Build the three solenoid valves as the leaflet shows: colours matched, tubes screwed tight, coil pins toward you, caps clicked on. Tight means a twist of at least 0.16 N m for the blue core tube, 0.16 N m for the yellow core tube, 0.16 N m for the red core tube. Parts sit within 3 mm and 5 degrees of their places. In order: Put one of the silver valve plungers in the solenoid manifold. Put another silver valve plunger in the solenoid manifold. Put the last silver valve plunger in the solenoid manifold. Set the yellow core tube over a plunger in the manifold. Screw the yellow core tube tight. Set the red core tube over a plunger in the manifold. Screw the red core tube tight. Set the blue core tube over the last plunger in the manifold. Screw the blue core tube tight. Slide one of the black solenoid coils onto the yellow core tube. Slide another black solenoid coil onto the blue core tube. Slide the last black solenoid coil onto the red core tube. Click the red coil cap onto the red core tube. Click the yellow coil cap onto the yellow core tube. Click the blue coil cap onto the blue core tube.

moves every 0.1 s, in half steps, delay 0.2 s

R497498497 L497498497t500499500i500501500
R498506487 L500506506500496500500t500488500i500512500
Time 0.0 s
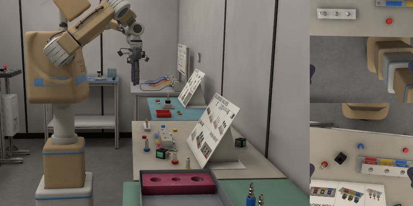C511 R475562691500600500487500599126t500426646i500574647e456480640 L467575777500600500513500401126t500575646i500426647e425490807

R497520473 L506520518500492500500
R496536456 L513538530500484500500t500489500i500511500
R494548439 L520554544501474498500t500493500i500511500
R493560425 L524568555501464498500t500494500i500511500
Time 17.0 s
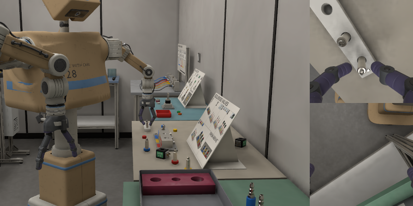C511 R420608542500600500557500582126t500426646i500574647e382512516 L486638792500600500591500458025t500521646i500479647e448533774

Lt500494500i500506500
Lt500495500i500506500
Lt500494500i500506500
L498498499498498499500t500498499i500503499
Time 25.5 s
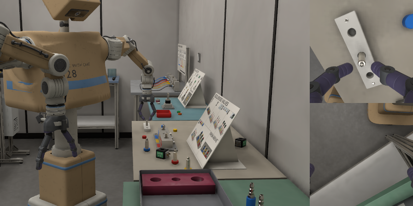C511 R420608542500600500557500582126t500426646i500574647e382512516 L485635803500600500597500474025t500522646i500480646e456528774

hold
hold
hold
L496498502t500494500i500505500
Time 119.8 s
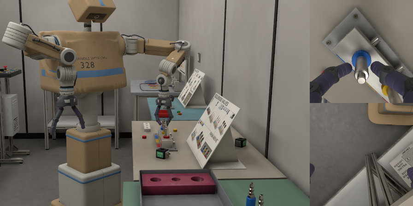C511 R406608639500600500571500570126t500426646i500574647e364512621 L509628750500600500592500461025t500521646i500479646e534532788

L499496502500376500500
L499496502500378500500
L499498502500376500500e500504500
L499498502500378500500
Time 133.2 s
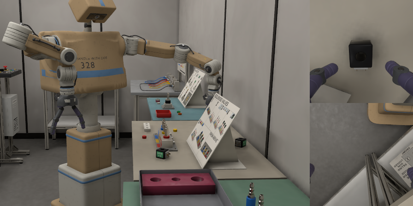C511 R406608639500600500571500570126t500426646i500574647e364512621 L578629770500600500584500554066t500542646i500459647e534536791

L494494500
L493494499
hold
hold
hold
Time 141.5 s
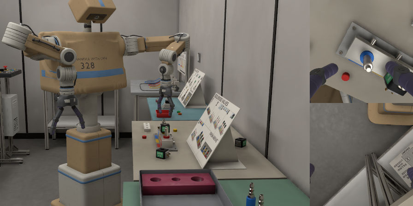C511 R406608639500600500571500570126t500426646i500574647e364512621 L512615761500600500569500428066t500542646i500459646e533523806

L501552596500434500500
L503544598501434498500
L503528600501434498500
L503504606501434498500e412508617
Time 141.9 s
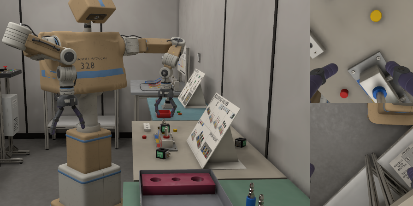C511 R406608639500600500571500570126t500426646i500574647e364512621 L512624781499600500594501467066t500542646i500459646e524529829

L502484616500434500500e387496614
L501466618500434500500e378482601
Re504502501 L501456618501434498500e381464579
L502452616501434498500e388450556
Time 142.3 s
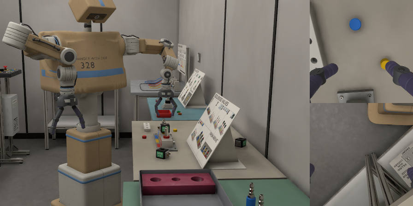C511 R406608640500600500571500570126t500426646i500574647e364512621 L513624804499600499599501514066t500542646i500459646e501529853

L504454615501434498500e402442537
L504466615503434500500
L503484612501436498500
L502502610500446500500
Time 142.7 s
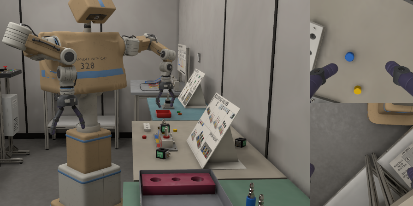C511 R406608639500600500571500570126t500426646i500574647e364512621 L514615828500600499581500559066t500542646i500459646e479519862

L501510615500454500500
L502512605503468500500
L502512586501480498500e487510502
L500512567501490498500
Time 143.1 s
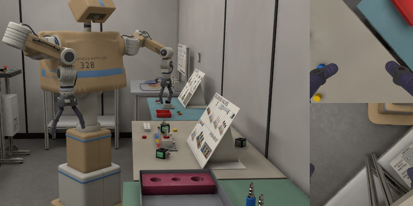C511 R406608639500600500571500570126t500426646i500574647e364512621 L514616851500600499554501584066t500542646i500459646e470517863

L499508544
L499504523
L498500509
hold
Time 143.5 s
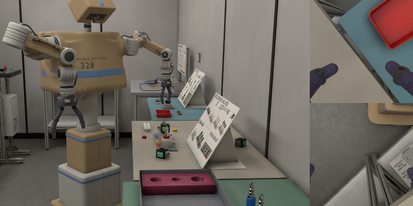C511 R406608640500600500571500570126t500426646i500574647e364512621 L515619864500600499548501588066t500542646i500459646e470519863

hold
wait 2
L496496499
L494496498
hold
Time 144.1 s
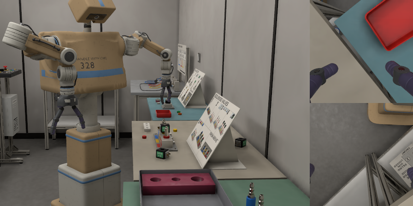C511 R406608639500600500571500570126t500426646i500574647e364512621 L515619864500600500548500588066t500542646i500459646e469519863

hold
hold
L498498499 B502500498
B508497491
B518494482
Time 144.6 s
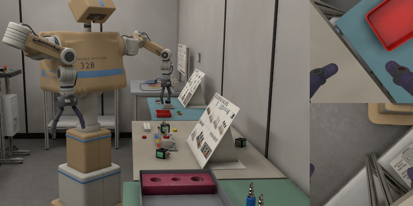C511 R406608639500600500572500570126t500426646i500574647e364512621 L515619864501600500548500587066t500542646i500459646e470519863

B527490473
B535487464
B542484457
B546483453
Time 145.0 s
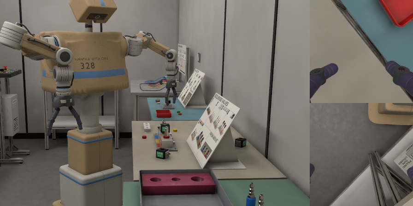C511 R403608630500600500577500564126t500426646i500574647e359512614 L528619845501600499555500584066t500542646i500459646e483519848

B549482450
B548482450
B546482452
B541484458
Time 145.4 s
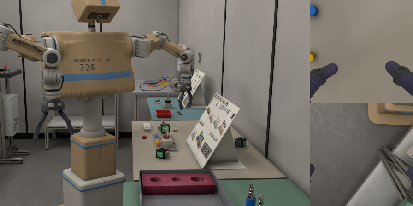C511 R395608612500600500585500553126t500426646i500574647e349512603 L549619808500600500566500575066t500542646i500459646e505519817

B537486462
B529490470
B519493480
B509497491
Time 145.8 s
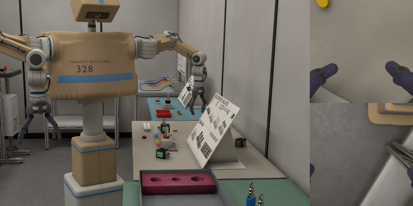C511 R387609599500600500590500543126t500426646i500574647e340512595 L561619777500600500574500567066t500542646i500459646e518519791

hold
hold
hold
hold
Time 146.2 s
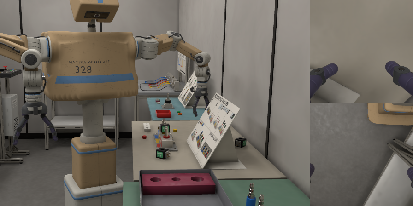C511 R385608598500600500591500542126t500426646i500574647e339512594 L563619773500600500575500566066t500542646i500459646e520519787

hold
hold
hold
L515492498500478500500
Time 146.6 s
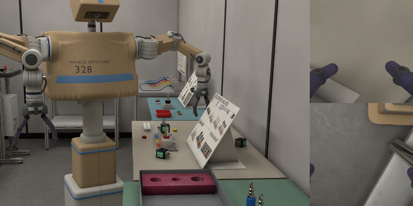C511 R386608597500600500591500542126t500426646i500574647e339512594 L563619772500600500575500566066t500542646i500459646e520519787

L536488492500452500500
L557488486500428500500
L572488481500414500500
L587490470500406500500
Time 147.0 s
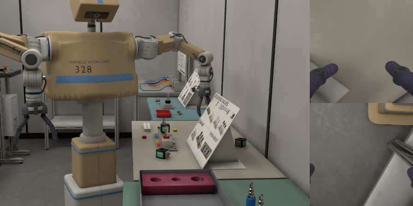C511 R385608598500600500591500542126t500426646i500574647e339512594 L570617771500600500552500585066t500542646i500459646e525520785

L594492459500408500500
L597494444500406500500e587512422
L587498433501408498500e577510411
L575502417501406498500
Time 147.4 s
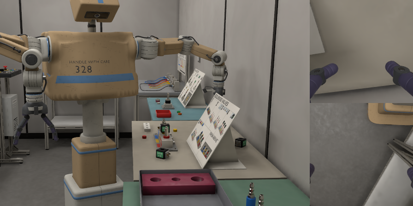C511 R386608598500600500591500542126t500426646i500574647e339512594 L589616763499600499488501599066t500542646i500459646e541524772

L560506407501408498500
L545508396501420498500
L531512394501440498500
L521516394501464498500
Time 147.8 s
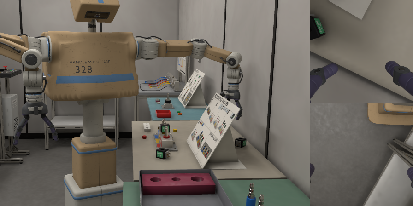C511 R386608598500600500591500542126t500426646i500574647e339512594 L603618744499600500431500572066t500542646i500459646e554528753

L513518406
L508522424
L504526440
L500530466498500499500
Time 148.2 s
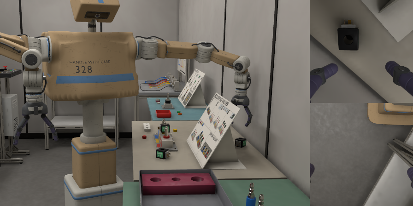C511 R386608598500600500591500542126t500426646i500574647e339512594 L608623724500600501420499561066t500542646i500459646e559532737

L499530486
L498518499
L497504500
hold
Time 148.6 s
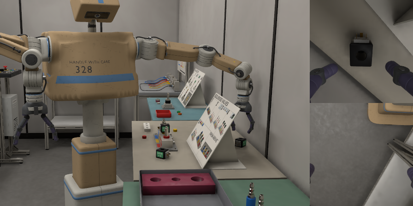C511 R386608598500600500591500542126t500426646i500574647e339512594 L608629719500600500420500560066t500542646i500459646e560536731

hold
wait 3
L496494499
hold
L496496502
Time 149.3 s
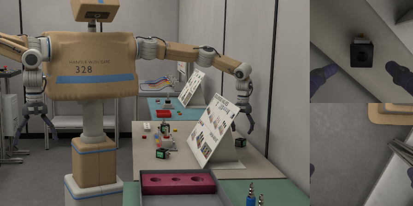C511 R386608598500600500591500542126t500426646i500574647e339512594 L608629719500600500420500561066t500542646i500459646e560535731

hold
hold
L496506502500504500500t500498500i500503500
L494516500500508500500t500490500i500514499
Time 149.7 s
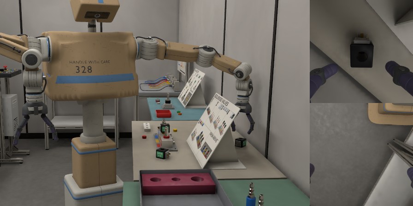C511 R386608598500600500591500542126t500426646i500574647e339512594 L608629719500600500420500561066t500542646i500459646e560535731

L494526500500508500500t500497500i500504500
L493530502500508500500t500488499i500516498
L496532502t500501500i500497501
L497530500
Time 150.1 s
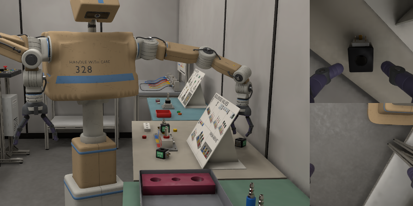C511 R386608598500600500591500542126t500426646i500574647e339512594 L608634719500600500424500565050t500535646i500468646e560539729

L497526500
L496524499
L496512502
L496502502
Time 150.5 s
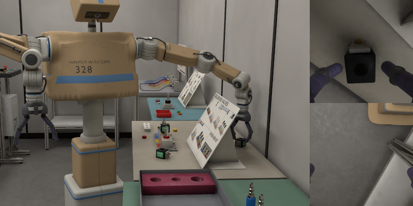C511 R386608598500600500591500542126t500426646i500574647e339512594 L608641719499600500424500565055t500536646i500465647e559543725

hold
hold
L497496500t500495500i500505500
hold
L497496500t500495500i500505500
